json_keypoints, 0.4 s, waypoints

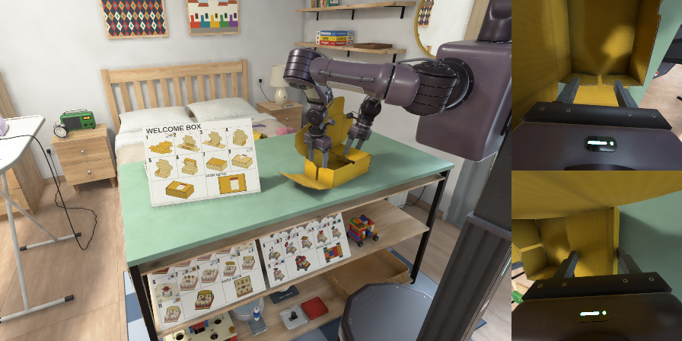R 469 -97 76, 11 31 -95, 8 -95 -30, 74. L 461 118 92, 2 -15 -99, -100 -1 -2, 66. Base. Camera -313 929 613, 75 -49 -45, -55 -83 -2
{"right": {"points": [456.0, -133.5, 189.5, 465.1, -51.8, 90.1, 472.7, -141.3, 61.9]}, "left": {"points": [458.9, 135.5, 210.5, 418.1, 117.3, 91.1, 504.5, 118.3, 92.6]}, "base": [0.0, 0.0, 0.000]}

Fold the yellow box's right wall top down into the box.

{"right": {"points": [444.7, -104.4, 161.9, 477.0, -60.6, 48.8, 481.6, -134.2, 45.6]}, "left": {"points": [460.4, 137.6, 198.8, 416.3, 119.8, 80.1, 504.3, 120.7, 79.9]}, "base": [-0.1, 0.0, 0.000]}
